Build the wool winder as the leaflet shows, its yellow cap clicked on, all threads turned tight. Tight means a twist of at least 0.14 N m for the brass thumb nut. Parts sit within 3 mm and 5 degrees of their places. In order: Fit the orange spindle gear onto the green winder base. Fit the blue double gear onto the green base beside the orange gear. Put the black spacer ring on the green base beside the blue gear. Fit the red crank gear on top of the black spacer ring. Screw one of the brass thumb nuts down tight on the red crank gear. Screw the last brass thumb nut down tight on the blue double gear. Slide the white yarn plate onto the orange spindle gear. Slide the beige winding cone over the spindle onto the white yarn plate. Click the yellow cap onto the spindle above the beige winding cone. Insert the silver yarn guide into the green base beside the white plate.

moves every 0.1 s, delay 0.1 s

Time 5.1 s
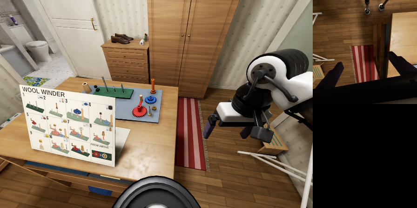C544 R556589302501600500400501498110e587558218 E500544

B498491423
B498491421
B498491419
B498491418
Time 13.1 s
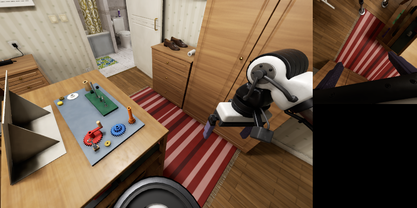C544 R556589302501600500400501498110e588558223 E500544

B541456502
B542456502
B541456503
B541457503
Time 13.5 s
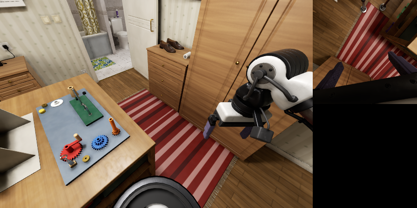C544 R556589302501600500400501498110e588558223 E500544

B540458502
B538459502
B536461502
B535463502
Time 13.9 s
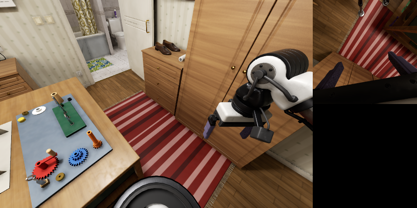C544 R556589302501600500400501498110e588558222 E500544

B532466502
B529469502
B526472501
B524475501
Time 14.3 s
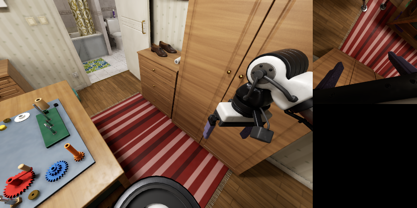C544 R556589302501600500400501498110e587558222 E500544

B520479501
B516483501
B512487501
B509491501
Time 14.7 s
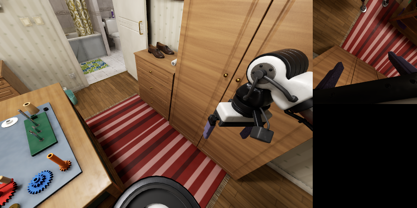C544 R556589302501600500400501498110e586558221 E500544

B505495500
hold
hold
hold
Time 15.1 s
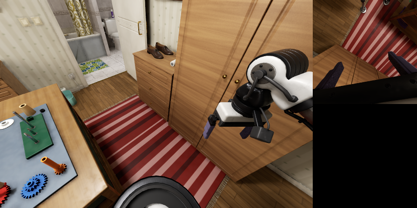C544 R556589302501600500400501498110e586558221 E500544

hold
hold
hold
B501498503
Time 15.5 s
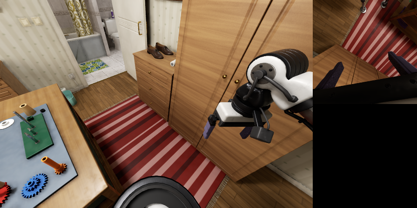C544 R556589302501600500400501498110e586558221 E500544

B503496506
B505494509
B507492512
B508489515
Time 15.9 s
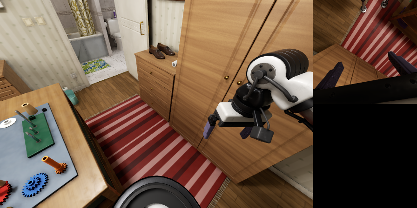C544 R556589302501600500400501498110e586558221 E500544

B509487518
B511485522
B513483525
B515481527
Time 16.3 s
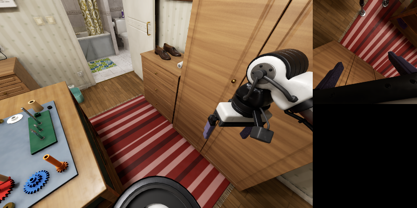C544 R556589302501600500400501498110e586558221 E500544

B516479530
B518477533
B520476536
B521474539
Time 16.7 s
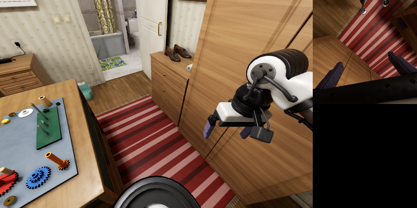C544 R556589302501600500400501498110e586558221 E500544

B522472541
B523470544
B525469546
B527468548
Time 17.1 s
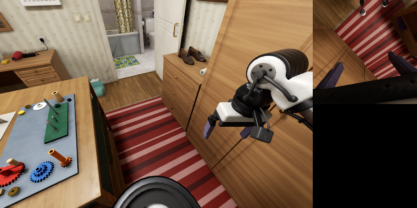C544 R556589302501600500400501498110e586558221 E500544

B528466550
B529465553
B530464555
B531462556
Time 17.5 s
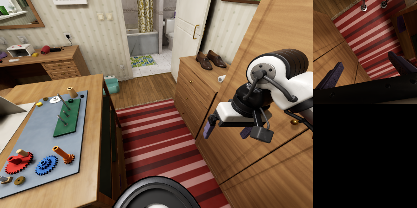C544 R556589302501600500400501498110e586558221 E500544

B531461557
B532460559
B534460561
B535459562
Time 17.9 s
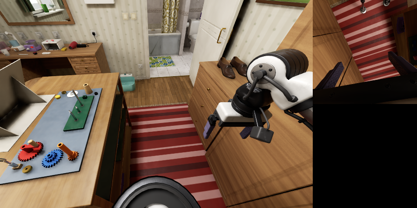C544 R556589302501600500400501498110e586558221 E500544

B535458563
B535457564
B536457565
B536456565
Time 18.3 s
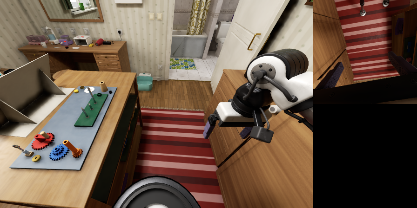C544 R556589302501600500400501498110e586558221 E500544

B537456566
B537456567
B537456567
B537456566
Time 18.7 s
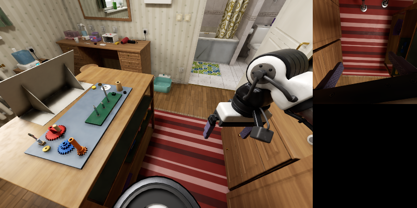C544 R556589302501600500400501498110e586558221 E500544

B537456566
B537456566
B536456566
B536456565
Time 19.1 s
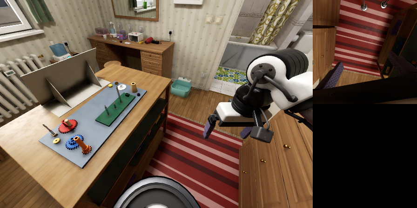C544 R556589302501600500400501498110e586558221 E500544

B536457564
B535458564
B535458563
B534459561
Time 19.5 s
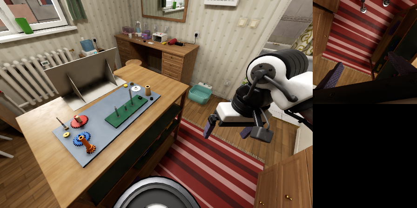C544 R556589302501600500400501498110e586558221 E500544

B533460560
B532461559
B531462557
B530463555
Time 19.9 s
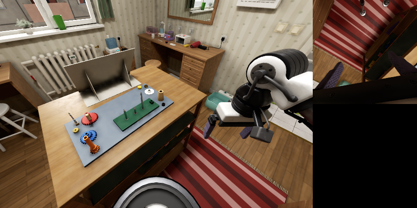C544 R556589302501600500400501498110e586558221 E500544

B529464553
B529465552
B527467550
B526468547
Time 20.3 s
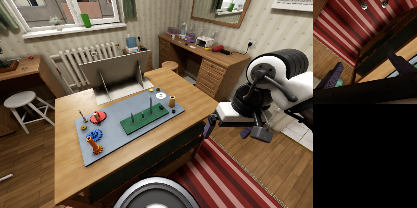C544 R556589302501600500400501498110e586558221 E500544

B524470544
B523471542
B521473540
B520475537
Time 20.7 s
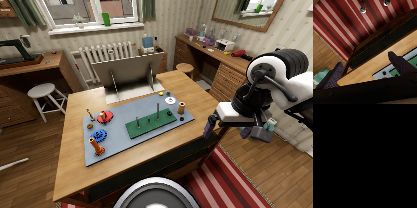C544 R556589302501600500400501498110e586558221 E500544

B519477535
B517478532
B515480529
B514482526
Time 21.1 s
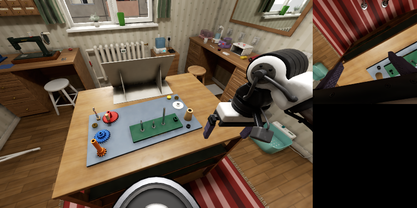C544 R556589302501600500400501498110e586558221 E500544

B512484523
B510486520
B509488517
B507491514
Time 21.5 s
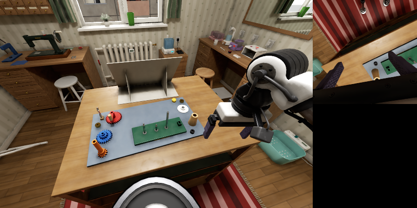C544 R556589302501600500400501498110e586558221 E500544

B506493510
B504495507
B502497504
hold
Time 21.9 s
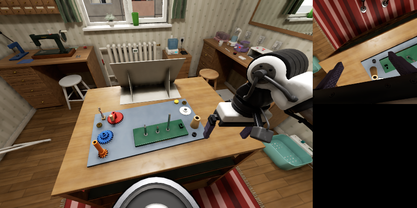C544 R556589302501600500400501498110e586558221 E500544

hold
hold
hold
R489496501500503500460
R476492501500506501460
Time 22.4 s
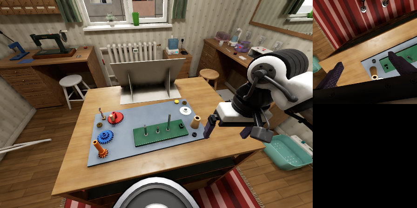C544 R555589302501600500400501499110e586557221 E500544

R460493502500511501460e495476510
R447498503500515500500e492466515
R439502504500516500460e498475529
R437504504500516501460e505490546
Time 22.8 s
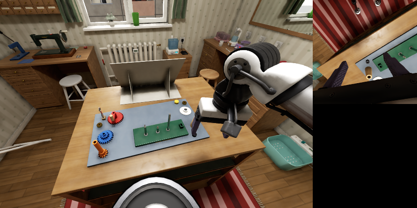C544 R537587302501600500401501517073e584546229 E500544

R438506504500517501469e506495558
R438507504500517501500e502496569
R437508504500517501500e497498578
R437509504500517501500e488500585
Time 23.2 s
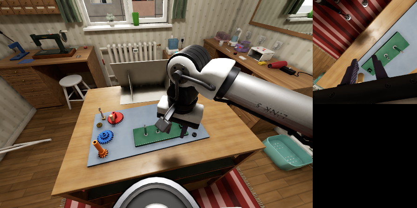C544 R510590303501600500409501541034e584544258 E500544

R437510504500517501500e478501587
R437510503500516501500e467503587
R437510503500516501500e457505585
R437511504499517501500e448510581
